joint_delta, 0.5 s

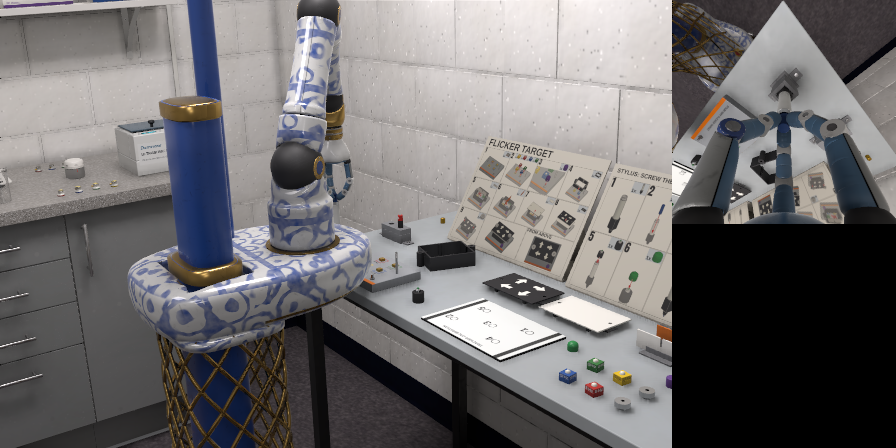R joints -32 22 20 118 -11 42 43, 317 296 162, 0 0 -100, 96 27 -1, 8, tips 0 -12 146, 10 6 146, -11 6 146. Torso joints 571. Base. Camera -712 -1475 712, 48 83 -29, 86 -52 -5

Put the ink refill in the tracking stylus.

R500499500500500500500504t500498500i501501500m499501500 B500500500
